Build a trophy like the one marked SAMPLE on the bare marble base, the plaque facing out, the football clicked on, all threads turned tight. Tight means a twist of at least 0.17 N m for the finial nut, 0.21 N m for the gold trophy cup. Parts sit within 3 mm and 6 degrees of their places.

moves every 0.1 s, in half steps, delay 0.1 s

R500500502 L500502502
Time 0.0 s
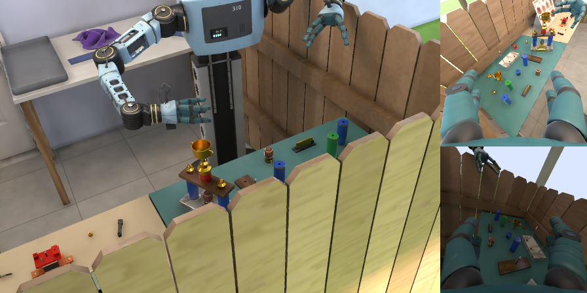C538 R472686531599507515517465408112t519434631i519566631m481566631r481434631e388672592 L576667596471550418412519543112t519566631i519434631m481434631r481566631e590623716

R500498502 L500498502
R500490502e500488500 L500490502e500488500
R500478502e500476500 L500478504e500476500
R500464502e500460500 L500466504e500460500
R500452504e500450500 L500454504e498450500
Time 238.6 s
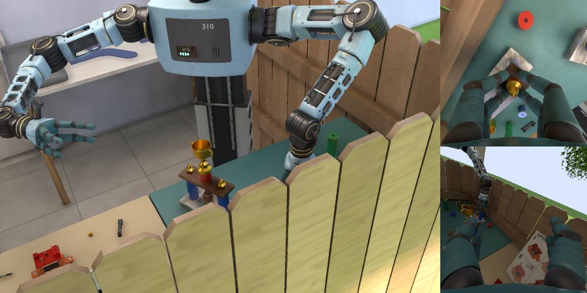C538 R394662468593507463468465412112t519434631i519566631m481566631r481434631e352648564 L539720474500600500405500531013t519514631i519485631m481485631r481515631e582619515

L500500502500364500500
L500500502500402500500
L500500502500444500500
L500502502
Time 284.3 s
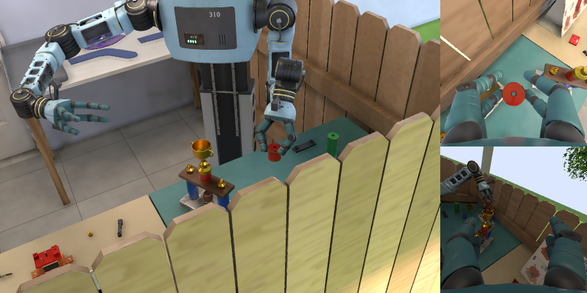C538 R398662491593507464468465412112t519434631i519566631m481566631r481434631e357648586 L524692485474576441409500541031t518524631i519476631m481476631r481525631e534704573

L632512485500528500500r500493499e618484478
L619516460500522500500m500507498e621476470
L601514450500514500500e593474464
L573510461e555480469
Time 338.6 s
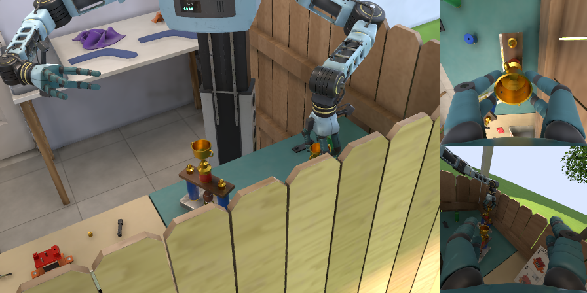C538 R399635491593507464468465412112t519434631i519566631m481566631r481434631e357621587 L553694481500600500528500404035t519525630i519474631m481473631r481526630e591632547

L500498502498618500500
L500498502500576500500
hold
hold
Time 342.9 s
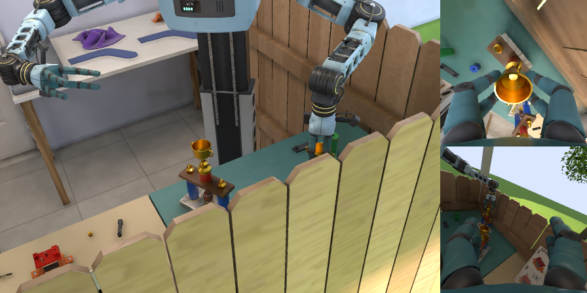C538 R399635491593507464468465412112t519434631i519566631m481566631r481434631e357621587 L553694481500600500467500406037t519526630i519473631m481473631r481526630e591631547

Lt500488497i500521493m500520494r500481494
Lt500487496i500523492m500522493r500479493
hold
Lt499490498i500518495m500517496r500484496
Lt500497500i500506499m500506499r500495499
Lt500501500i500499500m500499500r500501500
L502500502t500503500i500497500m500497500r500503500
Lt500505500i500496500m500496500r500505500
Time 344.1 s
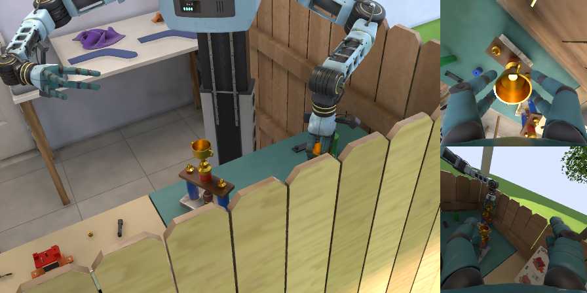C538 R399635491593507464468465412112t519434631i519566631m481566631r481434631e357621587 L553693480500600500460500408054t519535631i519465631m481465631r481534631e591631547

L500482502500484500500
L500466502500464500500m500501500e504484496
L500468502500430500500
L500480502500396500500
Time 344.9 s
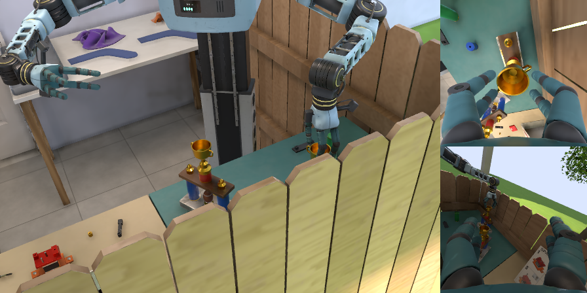C538 R399635491593507464468465412112t519434631i519566631m481566631r481434631e357621587 L553688480500600500530500405056t518536631i519464631m481464631r481537632e592629547

L502502504500358500500
L500502502500358502500
L500502504500358502500
L500500502500358502500
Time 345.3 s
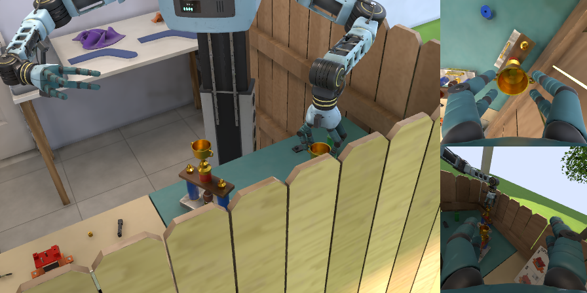C538 R399635491593507464468465412112t519434631i519566631m481566631r481434631e357621587 L553688480500600499590500456056t518536631i519464631m481464631r481537632e592631547

L500500502502358500500
L500502502502358500500
L500502502500358500500
L500502502500360500500
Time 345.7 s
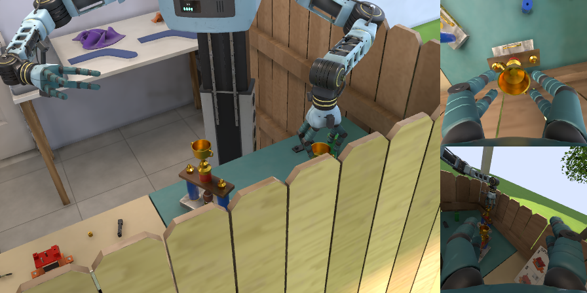C538 R399635491593507464468465412112t519434631i519566631m481566631r481434631e357621587 L553688480500600500594500534056t518536631i519464631m481464631r481537632e591633547

L500502504500360500500e496506498
L500500502500360500500
L502500502500358500500
L502500502500358500500
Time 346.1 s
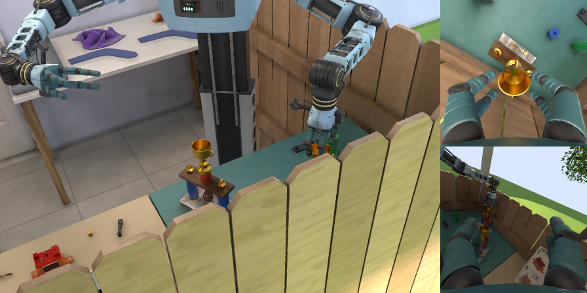C538 R399635491593507464468465412112t519434631i519566631m481566631r481434631e357621587 L553688481500600500541500591056t518536631i519464631m481464631r481537632e590634548

L502502504500358500500
L500502504500358500500
L500502502500358500500
L500502502500358500500
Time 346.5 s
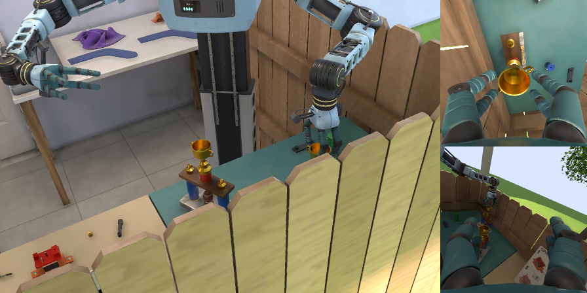C538 R399635491593507464468465412112t519434631i519566631m481566631r481434631e357621587 L553688481500600500463500593056t518536631i519464631m481464631r481537632e590636548

L500502502500358500500
L500502504500360500500
L500500502500360500500
L500504504500364500500
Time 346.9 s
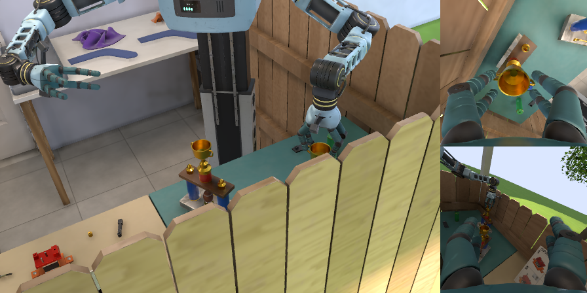C538 R399635491593507464468465412112t519434631i519566631m481566631r481434631e357621587 L553688480499600500407499538056t518536631i519464631m481464631r481537632e588640549

L502520502500388498500e488518502
L500538504500418498500
L500536502500452498500
L500522502
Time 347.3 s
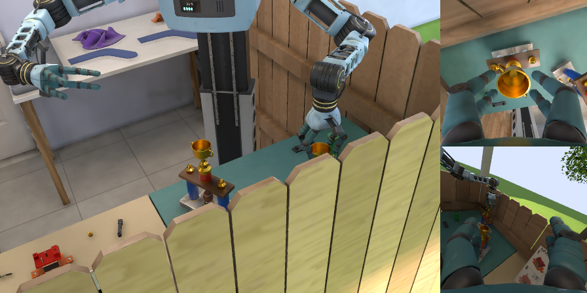C538 R399635491593507464468465412112t519434631i519566631m481566631r481434631e357621587 L553691481500600500404500472056t518536631i519464631m481464631r481537632e586643550

hold
hold
hold
hold
hold
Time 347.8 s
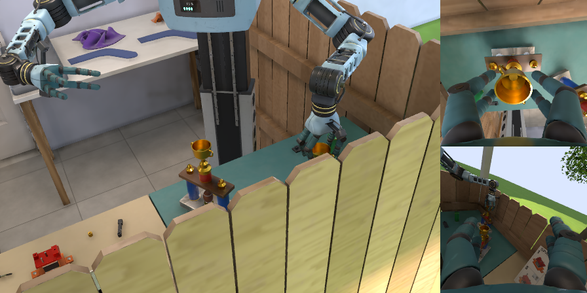C538 R399635491593507464468465412112t519434631i519566631m481566631r481434631e357621587 L553693480500600500407500463056t518536631i519464631m481464631r481537632e586644550

Lt500488500i500512500m500512500r500488500
hold
Lt500492500i500508500m500508500r500492500
Lt500497499i500507498m500508498r500493498
Lt500492497i500514496m500516496r500485496
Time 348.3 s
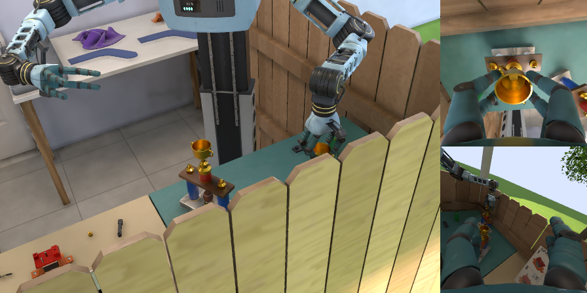C538 R399635491593507464468465412112t519434631i519566631m481566631r481434631e357621587 L553693480500600500407500463038t518527631i519473631m481471631r481528632e586644550

Lt500487496i500521494m500523493r500479493
L500500502500524500500i500520494r500479493
L500500502498568500500m500522493r500479493
L500500502498610500500i500520494m500522493r500478493
L500500502500634500500t500487496i500521493m500524492r500477492
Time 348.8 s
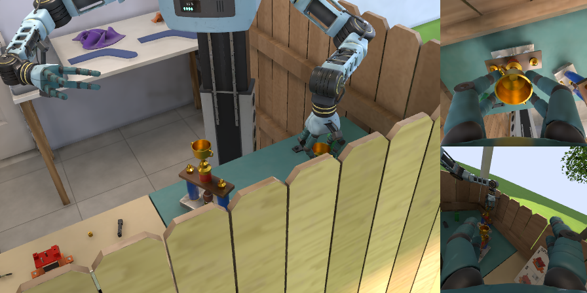C538 R399635491593507464468465412112t519434631i519566631m481566631r481434631e357621587 L553694480500600500402500483035t519526630i519474631m481473631r481527631e586644550

L500500502500618502500i500522493
L500500502500578502500
hold
hold
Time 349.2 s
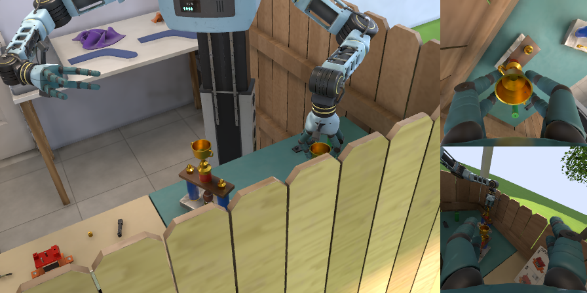C538 R399635491593507464468465412112t519434631i519566631m481566631r481434631e357621587 L553694480500600500409500541035t519525630i519474631m481473631r481527631e587641549

hold
hold
L502500502500546500500
L500500502500592500500
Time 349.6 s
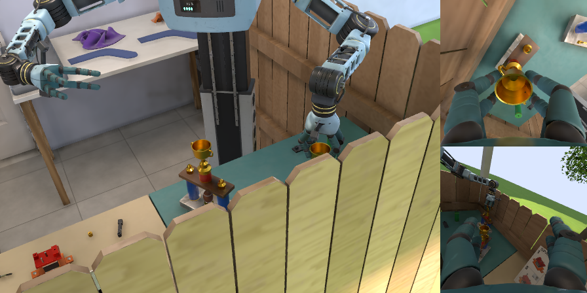C538 R399635491593507464468465412112t519434631i519566631m481566631r481434631e357621587 L553694480500600500411500545035t519525630i519474631m481473631r481527631e588641549

L502500502500628500500
L502500502500634500500
L502500502500600500500
hold
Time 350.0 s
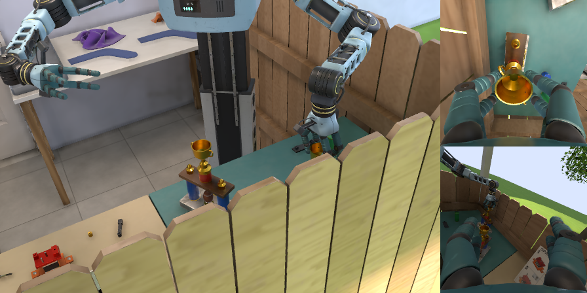C538 R398635491593507464468465412112t519434631i519566631m481566631r481434631e357621587 L552694481500600500457500590034t519525630i519475631m481473631r481527631e589639549

hold
hold
hold
hold
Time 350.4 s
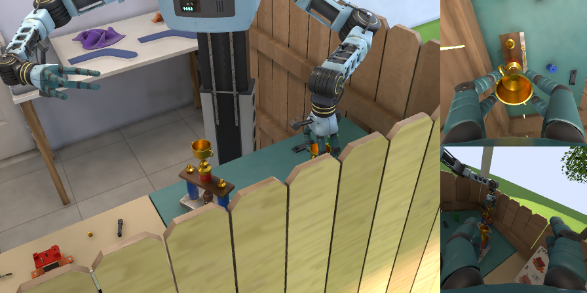C538 R398635491593507464468465412112t519434631i519566631m481566631r481434631e357621587 L552694481500600500472500596035t519525630i519475631m481473631r481527631e589638548

L502500502500546500500
L502500502500592500500
L502500502500628500500
L502500502500634500500
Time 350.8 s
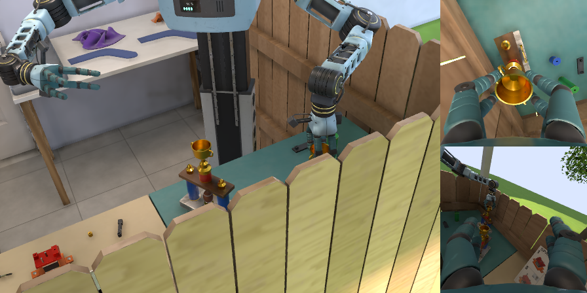C538 R398635491593507464468465412112t519434631i519566631m481566631r481434631e357621587 L552694481500600500501500600035t519525630i519475631m481473631r481527631e589637548

L502500502500600500500
hold
L502498500500522500500
hold
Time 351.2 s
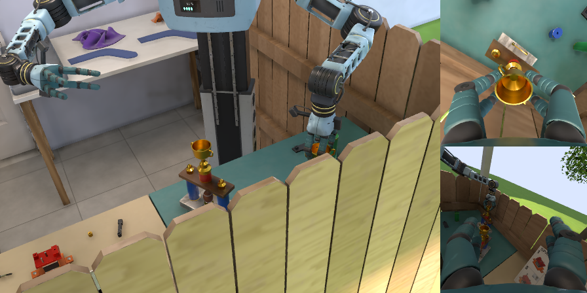C538 R398635491593507464468465412112t519434631i519566631m481566631r481434631e357621587 L552694481500600500551500586035t519525630i519475631m481473631r481527631e590635548

hold
hold
L502500502500546500500
L502500502500592500500
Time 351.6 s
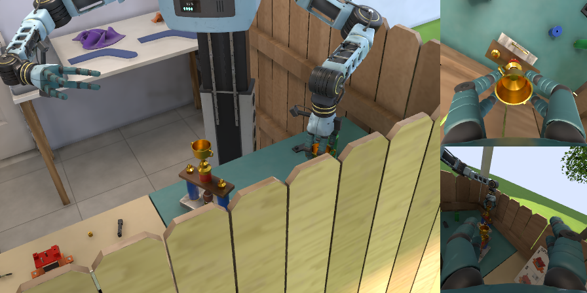C538 R399635491593507464468465412112t519434631i519566631m481566631r481434631e357621587 L553694480500600500553500585035t519525630i519475631m481473631r481527631e590635548

L502500502500628500500
L500500502500634500500
L500500502500600500500i501521493m501524492r501476492
Li501521493m501524492r501476492
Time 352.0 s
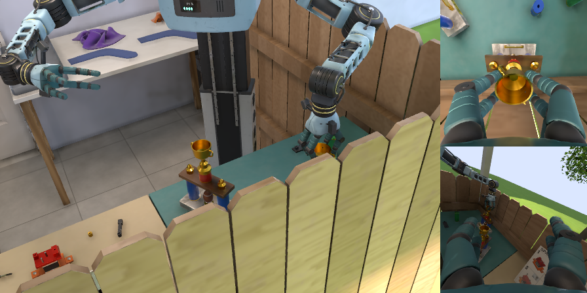C538 R399635491593507464468465412112t519434631i519566631m481566631r481434631e357621587 L553694481500600500594500535035t519525630i519475631m481473631r481527631e590634548

L500500500500522500500i501521493m501524492r501476492
Li501521493m501524492r501476492
Li501521493m501524492r501476492
Li501521493m501524492r501476492
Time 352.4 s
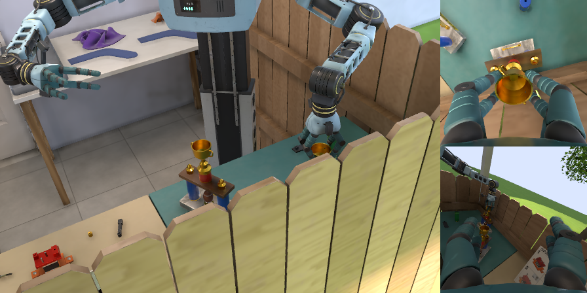C538 R399635491593507464468465412112t519434631i519566631m481566631r481434631e357621586 L553694481500600500598500519035t519525630i519474631m481473631r481527631e590634547

L500500502500526500500i501521493m501524492r501476492
L500500502498570500500t499488497i501521493m501524492r501476492
L500500502498610500500i501521493m501524492r501476492
L500500500500634500500i501521493m501524492r501476492
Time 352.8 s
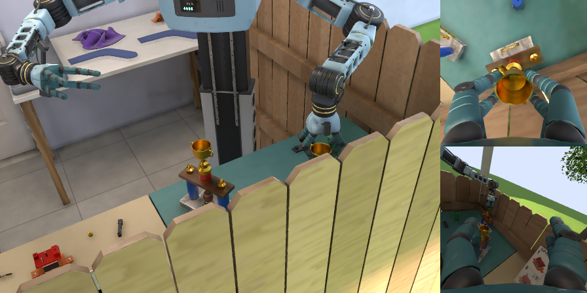C538 R399635491593507464468465412112t519434631i519566631m481566631r481434631e357621586 L553694481500600500600500498035t519525630i519474631m481473631r481527631e591633547

L500500500500618500500i501521493m501524492r501476492
L500500500500578500500i501521493m501524492r501476492
Li502521493m502524492r502476492
Li502521493m502524492r502476492
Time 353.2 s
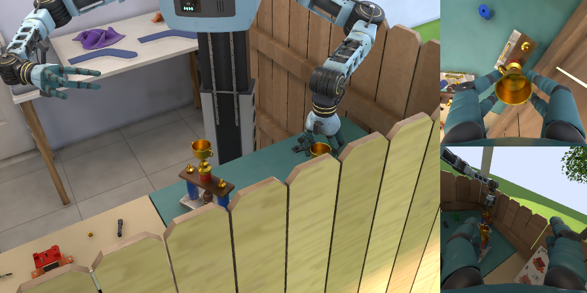C538 R399635491593507464468465412112t519434631i519566631m481566631r481434631e357621586 L553694481499600500582501443035t519526630i519474631m481473631r481527631e591632547

Li502521493m502524492r502476492
Li502522493m502524492r502476492
L500498500498508500500i502522493m502524492r502476492
L500498500498546500500i502521492m502524492r502476492
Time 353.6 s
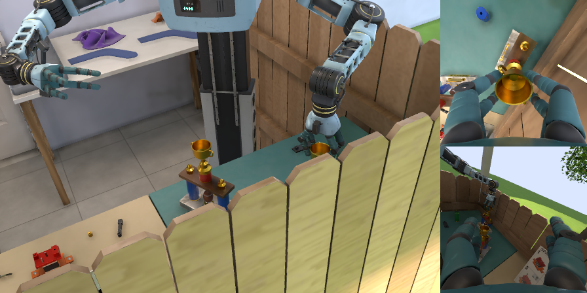C538 R399635491593507464468465412112t519434631i519566631m481566631r481434631e357621586 L553694481500600500580501440035t519526630i519474631m481473631r481527631e591632547

L498500500498590500500i502521492m502524492r502476492
L498500500500624500500i502521493m502524492r502476492
L498500500500634500500i502521493m502524492r502476492
L498498500500600500500i502522493m502524492r502476492
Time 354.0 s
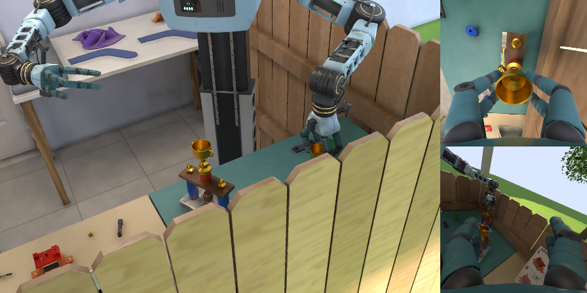C538 R399635491593507464468465412112t519434631i519566631m481566631r481434631e357621586 L553694481500600500543500410035t519525630i519474631m481473631r481527631e591631547

L498498500498558500500i502522493m502524492r502476492
Li502522493m502524492r502476492
Li502522492m502524492r502476492
Li502522492m502524492r502476492
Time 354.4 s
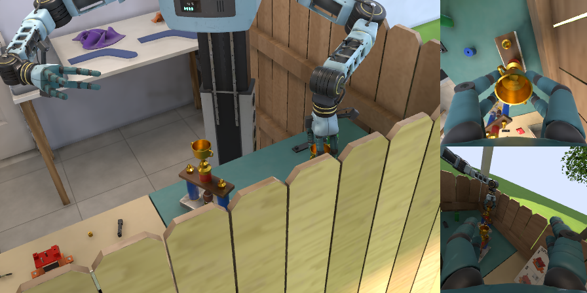C538 R399635491593507464468465412112t519434631i519566631m481566631r481434631e357621586 L553694481500600500511500401035t519525630i519474631m481473631r481527631e591631547

Li502522493m502524492r502476492
L496498502500516500500i502522493m502524492r502476492
L496500502500544500500i502522493m502524492r502476492
L496500502500554500500i502522493m502524492r502476492
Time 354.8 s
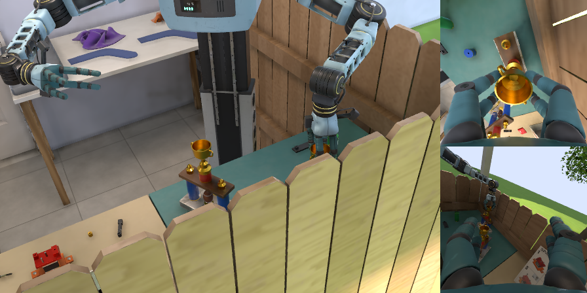C538 R399635491593507464468465412112t519434631i519566631m481566631r481434631e357621586 L553694481500600500507500400035t519525630i519474631m481473631r481527631e591631547

L496498502500542500500i502522493m502524492r502476492
Li502522493m502524492r502476492
Li502522493m502524492r502476492
Li502522492m502524492r502476492
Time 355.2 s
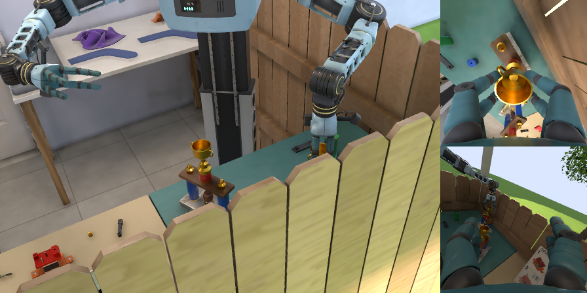C538 R399635491593507464468465412112t519434631i519566631m481566631r481434631e357621586 L553694481500600500486500401034t519525630i519474631m481473631r481527631e591630547

Li502522492m502524492r502476492
Lt499491498i502517495m502518495r502482495
Lt500497500i501506499m501506499r501494499
Lt500501500i500499500m500499500r500501500
Lt500503500i500497500m500497500r500503500
Lt500505500i500496500m500495500r500505500
Lt499514500i500487500m500487500r500513500
